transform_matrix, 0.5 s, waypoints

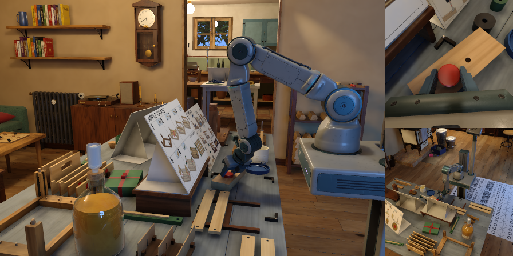R 460 -152 48, 41 -50 -76, -78 -63 0, 44. Camera 344 1156 563, 20 -95 -23, -98 -21 0
matrix: 0.477 -0.778 0.409 0.460 -0.594 -0.628 -0.503 -0.152 0.648 -0.003 -0.762 0.048; gripper: 0.044

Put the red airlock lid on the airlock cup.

matrix: 0.486 -0.769 0.414 0.462 -0.588 -0.639 -0.496 -0.146 0.646 -0.002 -0.763 0.102; gripper: 0.034
